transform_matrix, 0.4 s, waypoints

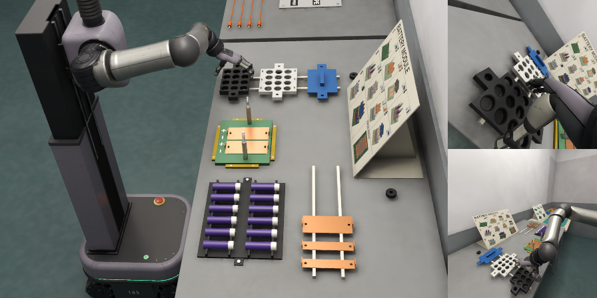R 440 145 45, 0 0 -100, 100 0 0, 81, tips 12 -21 97, 17 100 98, 3 101 99, -11 101 95. Base. Camera 688 -1571 1263, -14 73 -67, 99 10 -9
matrix: 0.001 1.000 0.000 0.440 1.000 -0.001 -0.001 0.145 -0.001 0.000 -1.000 0.045; gripper: 0.081; thumb: 0.012 -0.021 0.097; index: 0.017 0.100 0.098; middle: 0.003 0.101 0.099; ring: -0.011 0.101 0.095
base: 0.000 0.000 0.000

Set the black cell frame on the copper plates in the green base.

matrix: -0.003 1.000 0.001 0.443 1.000 0.003 -0.001 0.142 -0.001 0.001 -1.000 0.027; middle: 0.003 0.101 0.098
